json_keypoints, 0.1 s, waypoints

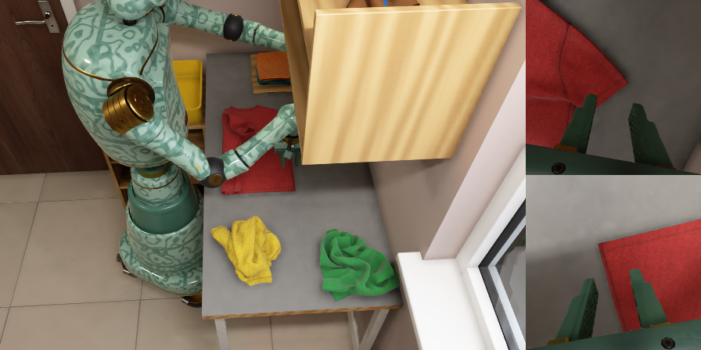R 483 -146 945, 0 0 -100, -100 -1 0, 34. L 563 167 947, 0 1 -100, 100 0 0, 34. Base. Camera 342 -1187 2193, 3 62 -78, 100 -5 0
{"right": {"points": [483.7, -145.8, 1064.9, 510.5, -145.7, 944.8, 456.2, -146.0, 944.9]}, "left": {"points": [562.8, 166.1, 1066.5, 590.3, 167.3, 946.6, 536.1, 167.2, 946.4]}, "base": [0.0, 0.0, 0.000]}

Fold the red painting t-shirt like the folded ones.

{"right": {"points": [483.9, -144.9, 1028.3, 510.7, -145.2, 908.2, 456.4, -145.5, 908.4]}, "left": {"points": [563.6, 166.4, 1030.1, 591.1, 167.6, 910.2, 536.9, 167.6, 910.0]}, "base": [-0.7, -0.3, 0.000]}
